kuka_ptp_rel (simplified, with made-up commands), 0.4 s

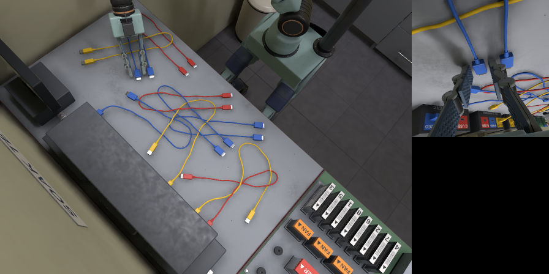R joints 62 43 32 77 15 70 -103, 541 -250 845, 28 50 -82, -87 49 0, 30. Torso joints 164. Base. Camera 851 229 1786, -31 -15 -94, -69 71 12

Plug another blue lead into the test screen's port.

GRIP(0.0)
